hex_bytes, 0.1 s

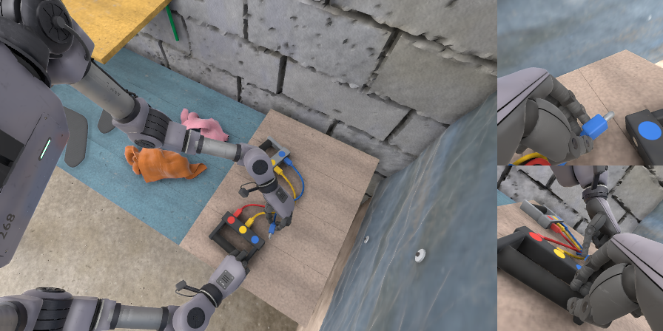R -50 883 80, 28 90 34, 57 -44 70, 10, tips 15 37 124, 22 61 126, 5 63 125, -11 40 62, -27 38 57. L 69 872 188, -13 93 -35, -83 9 55, 10, tips 13 -33 124, 22 -62 127, 5 -54 124, -12 -43 56, -28 -40 51. Base. Camera 917, -1 91 41, 100 2 0

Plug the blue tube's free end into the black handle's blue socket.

800800800800800800FFF8008008008008008008008008008008008008008008007F682A7F67AF80A8D3FFF80181B80D8007E78048007FF80D80080080080080D80E800800800
